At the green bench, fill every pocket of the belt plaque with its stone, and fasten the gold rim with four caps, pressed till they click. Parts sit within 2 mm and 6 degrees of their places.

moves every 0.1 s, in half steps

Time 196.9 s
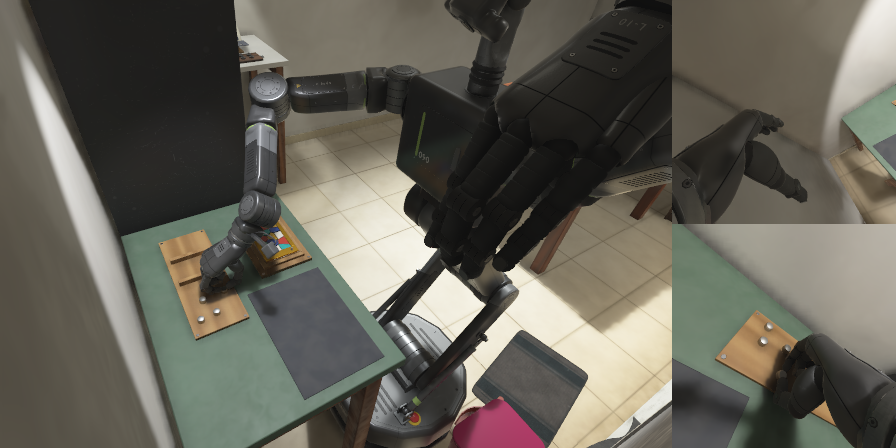C541 R444686407497600499414497449003t517532607i518558608m506543574r490541566l479539559e465604492 L532544310500600500585500552096t515512623i521394624m504394625r487393622l472396602e612539349

Rt501505497i501495496m500500497r500500497l500500497
Rt501506497m500500497l501500497
Rt500507497i501494498m500500497r500500497
Ri501493497m500500497r500500497l501501498
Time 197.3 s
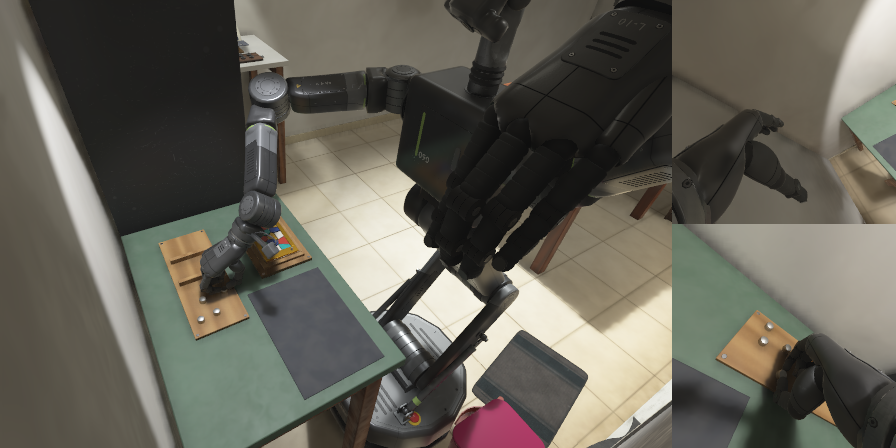C541 R444686407497600499414497449003t518533606i518559608m506544571r490541562l479539556e465604492 L532544310500600500585500552096t515512623i521394624m504394625r487393622l472396602e612539349

Rm500500497l500501498
Rt501507497m500500497r500500497l500500498
Rt501505497i501494497m500500497l500500498
Rt501503498i501496498m500500497r500501497l500501498
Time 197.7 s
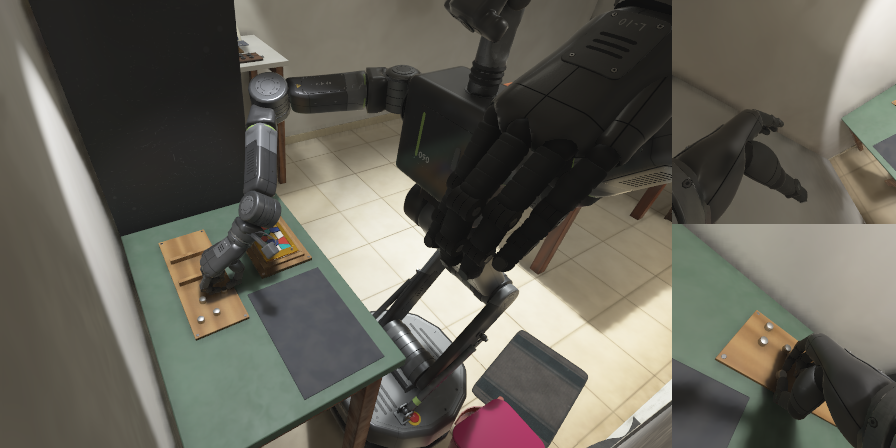C541 R444686407497600499414497449003t518533606i518559608m506544567r490541559l479540553e465604492 L532544310500600500585500552096t515512623i521394624m504394625r487393622l472396602e612539349

Rt500503498
R501498504i501497498m500501499r500501499
R501498504l500500501
Rm500500501r500500501
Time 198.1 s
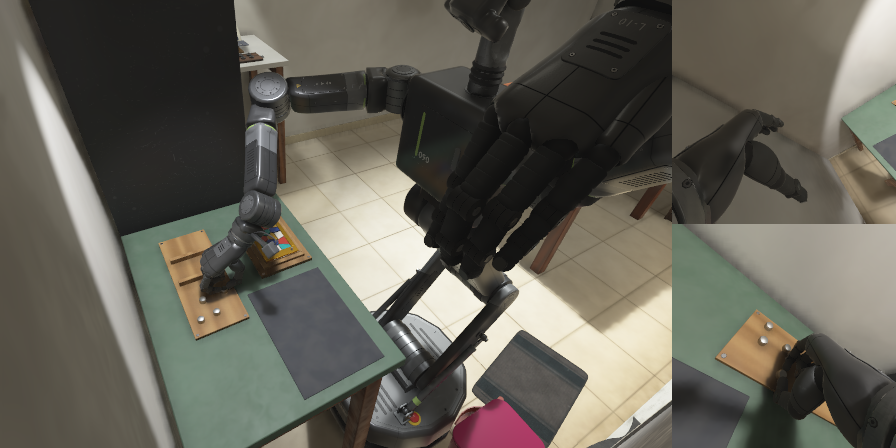C541 R444686407497600499414497449003t518533606i519559608m506544565r490542558l478541553e465604492 L532544310500600500585500552096t515512623i521394624m504394625r487393622l472396602e612539349

R501498502
hold
hold
R501488502
R503476505
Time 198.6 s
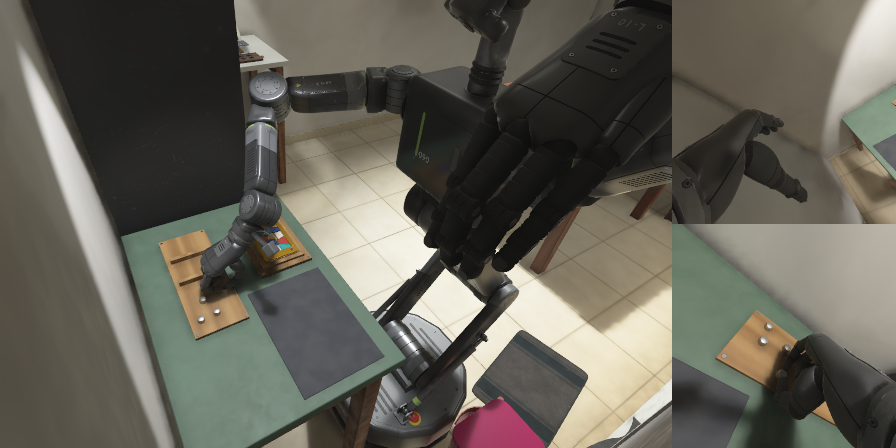C541 R445685407497600499414497449003t518533606i519559608m506544566r490541559l478541553e465604493 L532544310500600500585500552096t515512623i521394624m504394625r487393622l472396602e612539349

R509462512498504500500
R521456525498508500500
R544460547500518500500e497472530
R564468568500528500500
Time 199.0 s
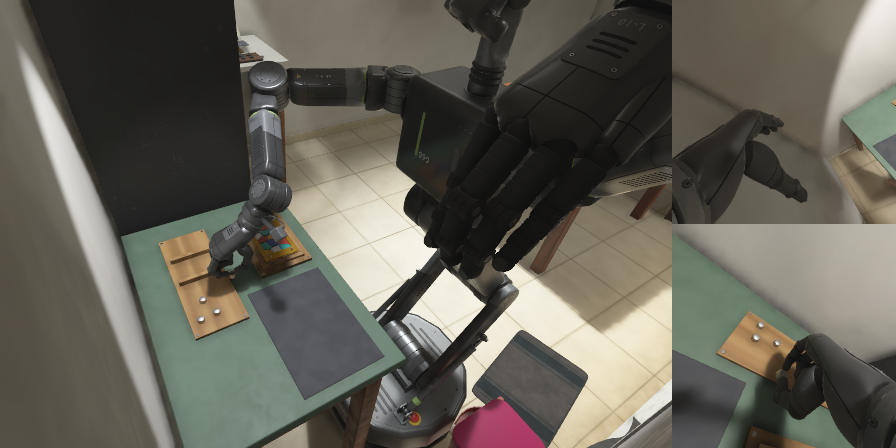C541 R451677414497600498410497457003t518533606i519559608m506544566r490541559l478541553e464599497 L532544310500600500585500552096t515512623i521394624m504394625r487393622l472396602e612539349

R578484586500534500500i500496498
R580498589500534500500t500504498i500495498m500501499r500501499l501500499
R570508578502528499500m500501498r500501498
R552512557502522499500t500505497i501494497l500501498
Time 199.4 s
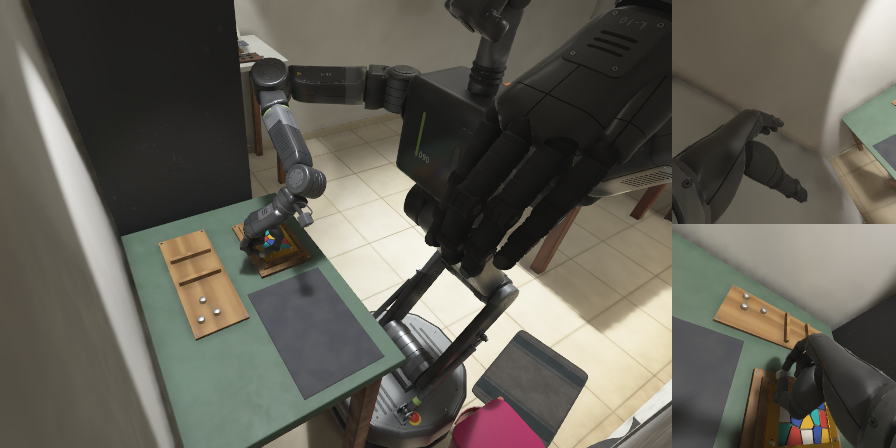C541 R465676430497600499403497478003t518533606i518559609m506545565r490542558l479541553e464600504 L533543310500600500585500552096t515512623i521394624m504394625r487393622l472396602e612539349

R531510534t500506497i501493496m500500498r500501498
R515508516500506500500t501506497
R503504505t500504498i501495497
Rt501502499i501496498
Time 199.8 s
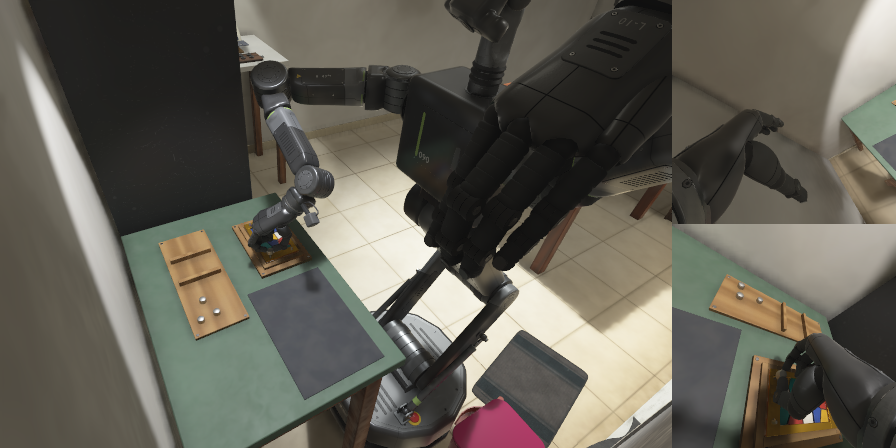C541 R468678433497600499402497482003t518533606i518559608m506545563r490543556l478542551e464602505 L532543310500600500585500552096t515512623i521394624m504394625r487393622l472396602e612539349

Rt500502499m500500501r500499501l501499501
Rm500500502r500499502
Rl501499502
hold
R500502502
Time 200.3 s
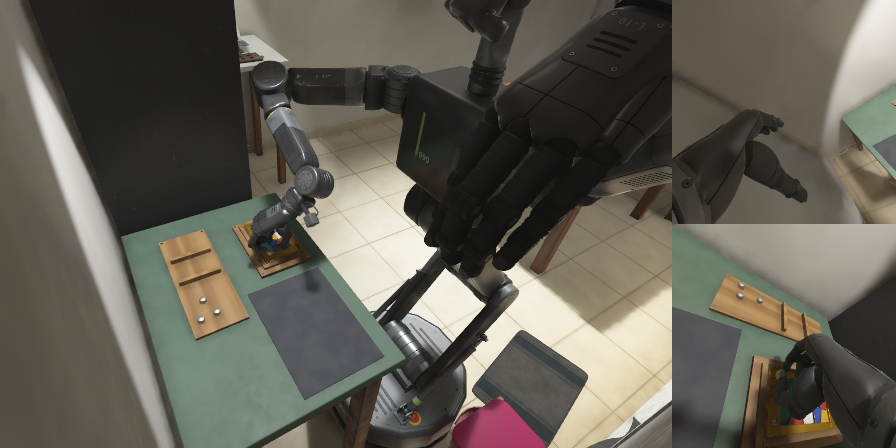C541 R468678433497600499402497482003t518533606i518559608m506545565r490542558l479541553e464602505 L532543310500600500585500552096t515512623i521394624m504394625r487393622l472396602e612539349

R500506502
R501510502
R501510502
R500508502
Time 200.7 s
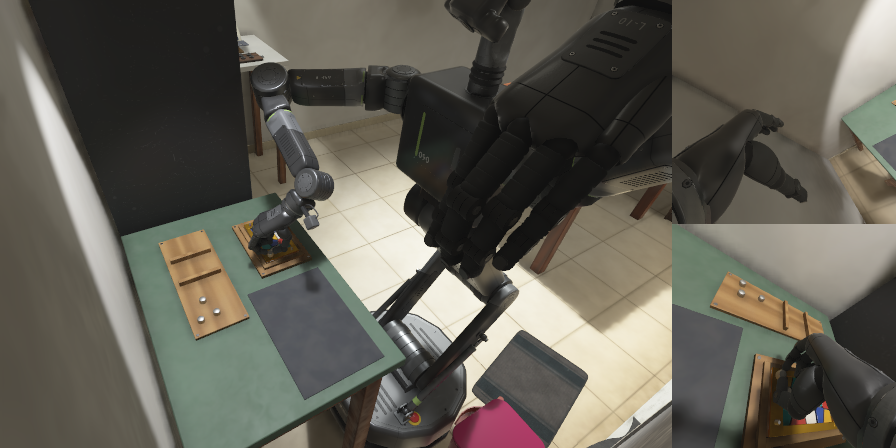C541 R468680432497600499402497482003t518533606i518559608m506545565r490542558l479541553e464603505 L532543310500600500585500552096t515512623i521394624m504394625r487393622l472396602e612539349

R500506502
hold
hold
hold
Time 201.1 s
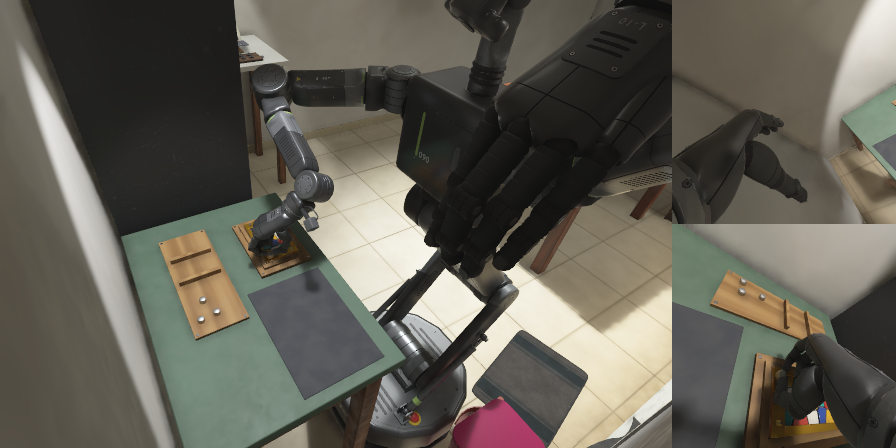C541 R468681432497600499402497482003t518533606i518559608m506545565r490542558l479541553e464604504 L533543310500600500585500552096t515512623i521394624m504394625r487393622l472396602e612539349

R500502502t500505497i501494497m500499501r500500501
R500506502t500508496i501492496m500499500r499500500
R501510502t501509495i502490495m500500499r500501499l500501499
R501516502t501511495i502489494m500501498r500501498l500501498
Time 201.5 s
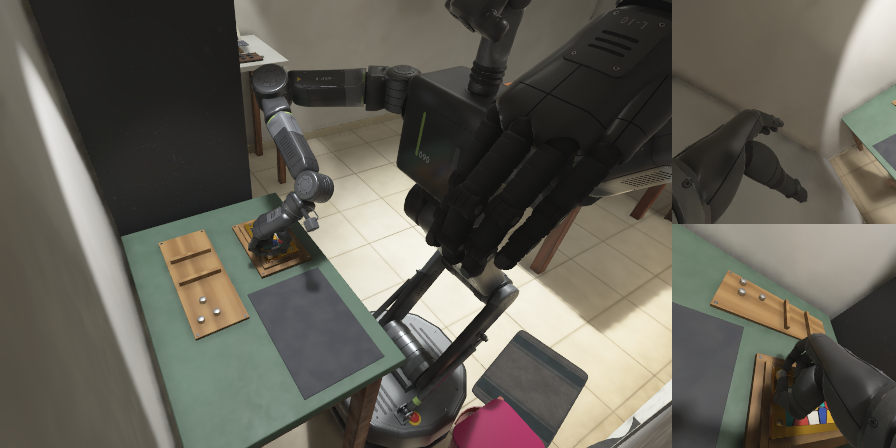C541 R468681432496600499402496482003t517533606i518559608m506544565r490542559l479541553e464604504 L533543310500600500585500552096t515512623i521394624m504394625r487393622l472396602e612539349

R501522502t502513493i503487492m500501498r500501498
R501524502502500499500t502515493i503485492
R500524502t502516492i503483490m500500499r500500499
Rt501518491i501482490
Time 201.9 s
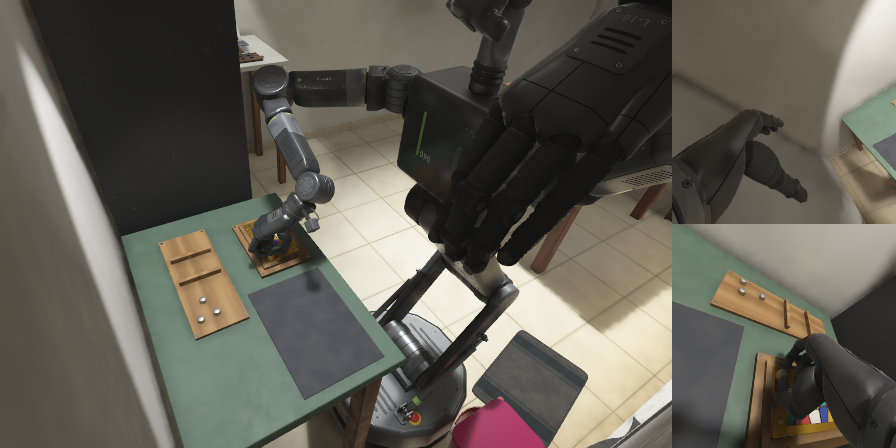C541 R468682432496600498402496482004t517533605i518560607m506545563r490543557l478542551e464605504 L533543311500600500585500552096t515512623i521394624m504394625r487393622l472396602e612539349

R499518504
R499512504
R499504504
R499498504
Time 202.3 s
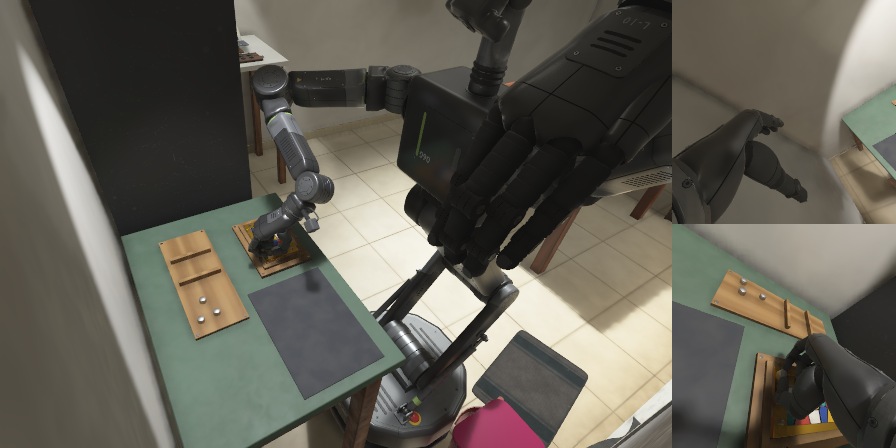C541 R468682432497600499402496482003t517533606i519559608m506545563r490543556l478542551e464604504 L533543310500600500585500552096t515512623i521394624m504394625r487393622l472396602e612539349

R499496504
R500494502
R501494502
R501492502t503519488i504482488
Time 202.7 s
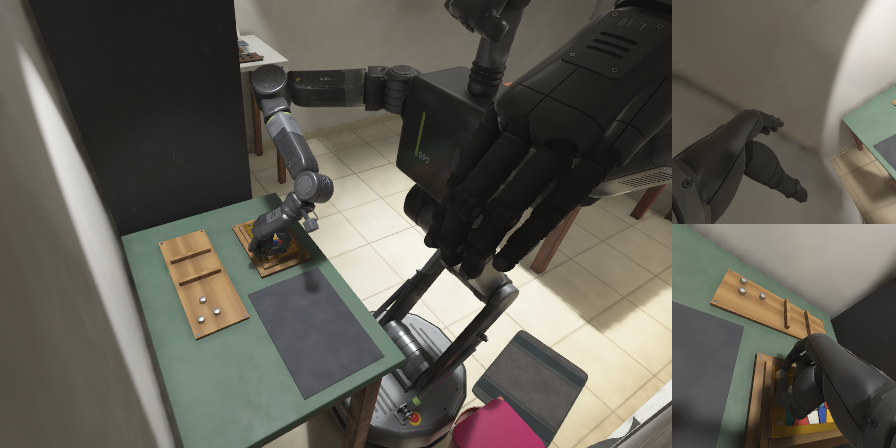C541 R468681432497600500402497482003t517533607i519558609m506545563r490543556l478542551e464604504 L532543310500600500585500552096t515512623i521394624m504394625r487393622l472396602e612539349

hold
hold
hold
R500500502t502510495i502490495
R500502502t499500500i500499500
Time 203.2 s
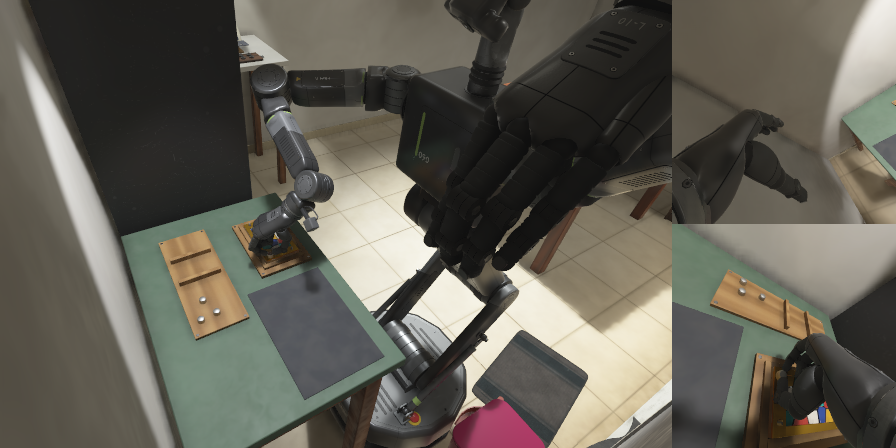C541 R468681432497600500402497482003t517533607i518558609m506545563r490543556l478542551e464604504 L532543310500600500585500552096t515512623i521394624m504394625r487393622l472396602e612539349

Rt500499500i500501500
Rt500498500i500502500
Rt500497500i499503499
Rt500496500i499506500m500499503r500499502l500499501
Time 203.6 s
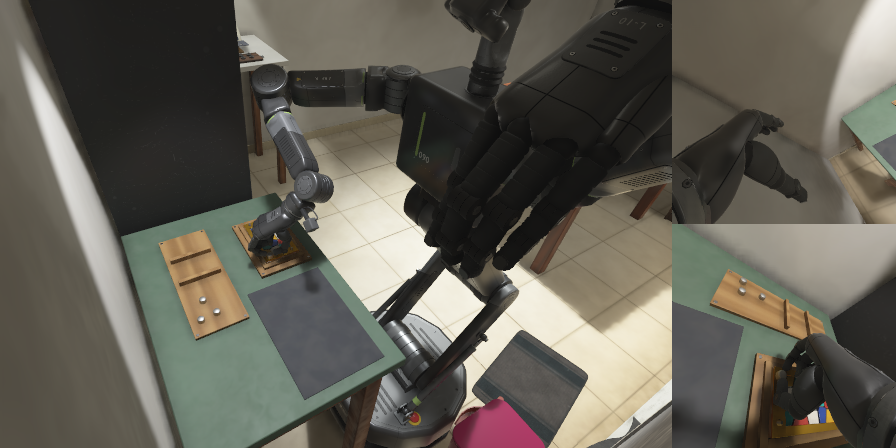C541 R468681432497600500402497482006t517531607i518560609m506545563r490543556l478542551e464604504 L533543310500600500585500552096t515512623i521394624m504394625r487393622l472396602e612539349

Rt501498499i500505499m500500506r500498504l500498504
Ri500503500m500500506r500499504l500499503
Rm500500506r500497504l501499505
R501498502m500499505r500499505l501499504
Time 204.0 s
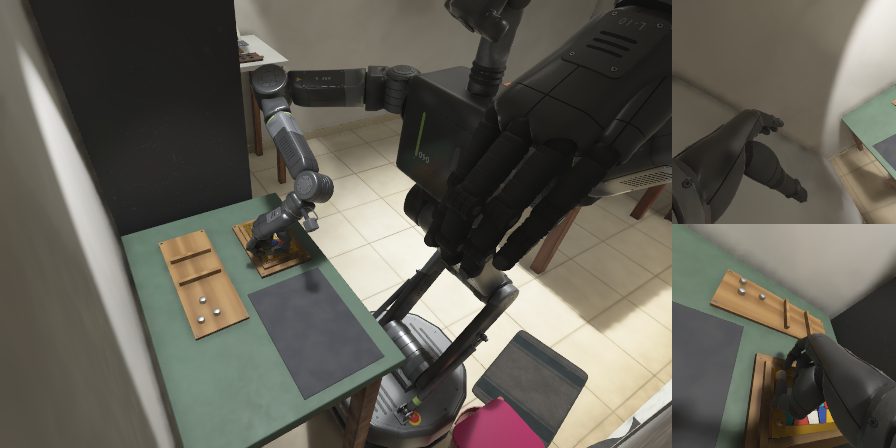C541 R468681432497600500402497482010t517529606i518565608m506544570r490541561l478540555e464604504 L532543310500600500585500552096t515512623i521394624m504394625r487393622l472396602e612539349

R501494502m500499504l501499504
R500488500m500500503r500501504l500500502
R490482491r500500502l500500502
R478478480r500500501l500500501
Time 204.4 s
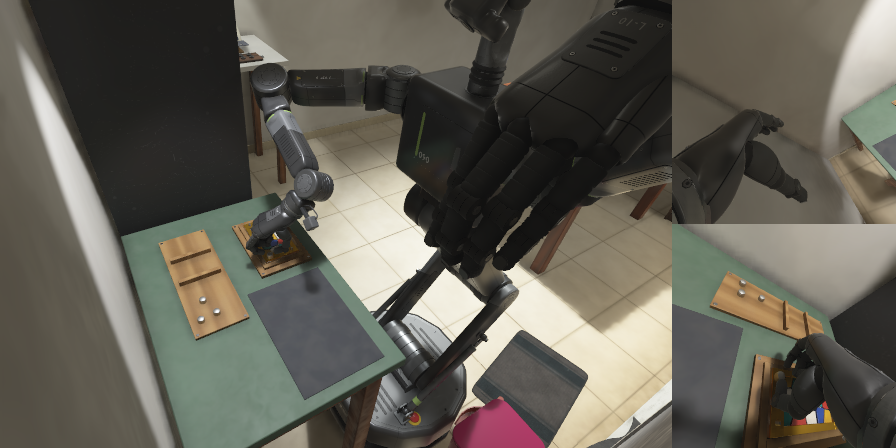C541 R468680432497600500402497482010t517529606i518565608m506544574r490540566l479539559e464603504 L533543310500600500585500552096t515512623i521394624m504394625r487393622l472396602e612539349

R456480459
R435484437e499484459
R420492422e501488445
R413496414
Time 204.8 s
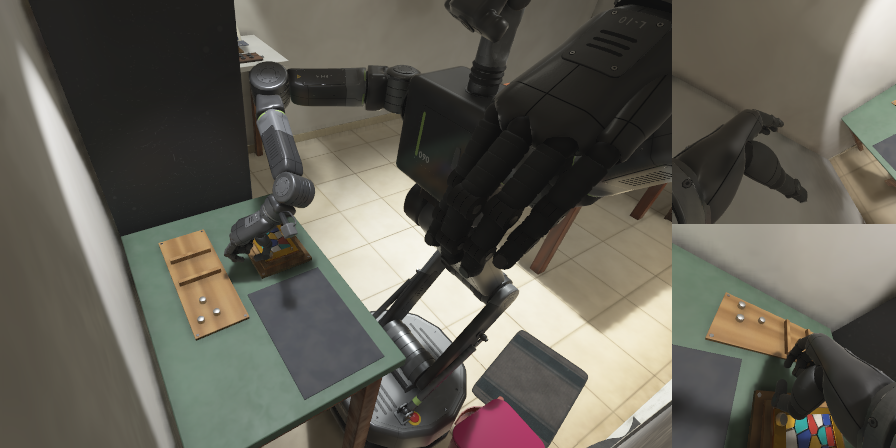C541 R455677420497600500402497482010t517529606i518565608m506544574r490540566l479539560e464600497 L533543310500600500585500552096t515512623i521394624m504394625r487393622l472396602e612539349

R411504413
R414508418
R429516434
R448518451
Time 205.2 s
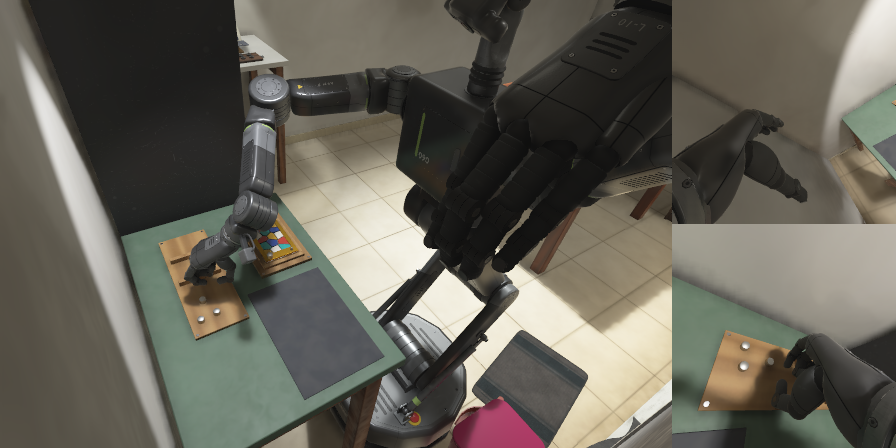C541 R440678404497600500402498482010t517529606i518565608m506544574r490540566l479539560e466603482 L532544310500600500585500552096t515512623i521394624m504394625r487393622l472396602e612539349

R471518475
R488514491
R498508501
hold
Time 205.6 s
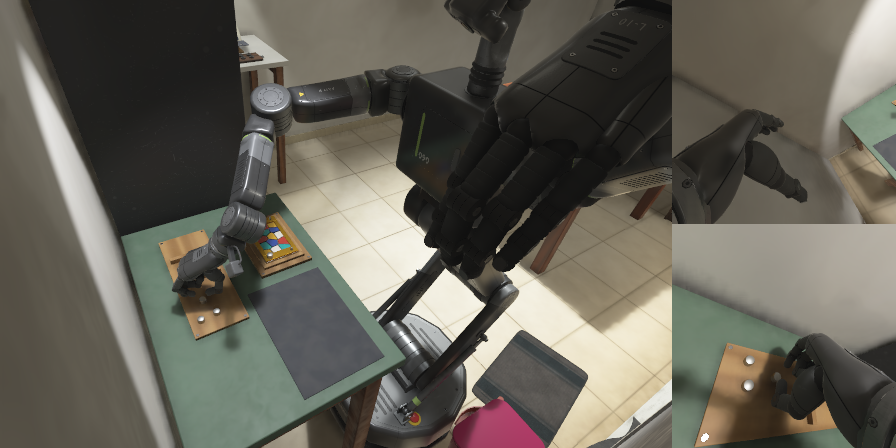C541 R434682399497600500402497482010t517529606i518565608m506544574r490540566l479539560e468605478 L532543310500600500585500552096t515512623i521394624m504394625r487393622l472396602e612539349

hold
hold
R501506502
R501514502
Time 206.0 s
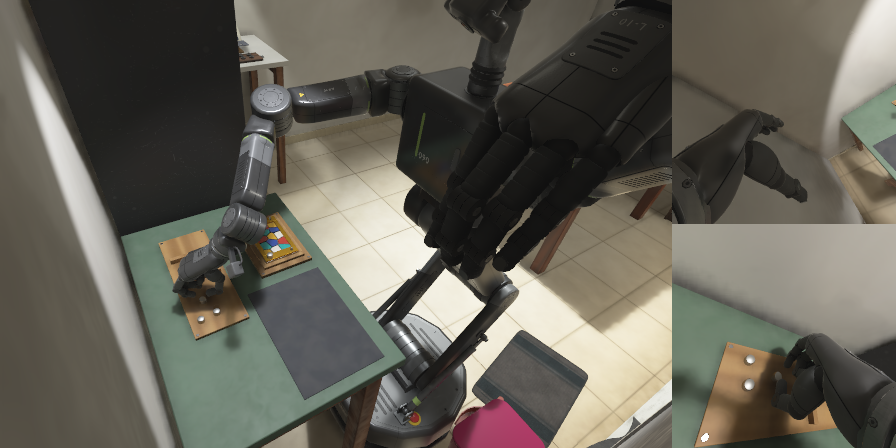C541 R434682399497600500402497482010t517529606i518565608m506544574r490540566l479539560e468606478 L532543310500600500585500552096t515512623i521394624m504394625r487393622l472396602e612539349

R499516504
R500514502
R501508502
R501504502
